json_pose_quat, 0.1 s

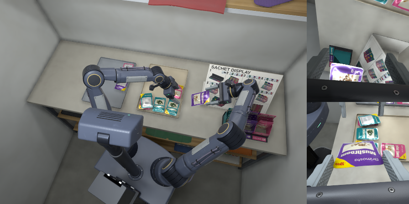R 507 -168 272, -33 76 -57, 90 43 5, 79. L 454 -6 233, 20 -47 -86, 89 46 -5, 92. Base. Camera -93 -231 1305, 36 27 -89, 51 -86 -5
{"right": {"position": [0.507, -0.168, 0.272], "rotation": [0.380, -0.464, -0.754, -0.267], "gripper": 0.079}, "left": {"position": [0.454, -0.006, 0.233], "rotation": [0.213, 0.496, 0.828, -0.155], "gripper": 0.092}, "base": [0.000, 0.000, 0.000]}

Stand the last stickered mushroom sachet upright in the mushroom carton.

{"right": {"position": [0.511, -0.205, 0.284], "rotation": [0.309, -0.413, -0.817, -0.258], "gripper": 0.077}, "left": {"position": [0.447, 0.054, 0.220], "rotation": [0.177, 0.429, 0.871, -0.162]}}
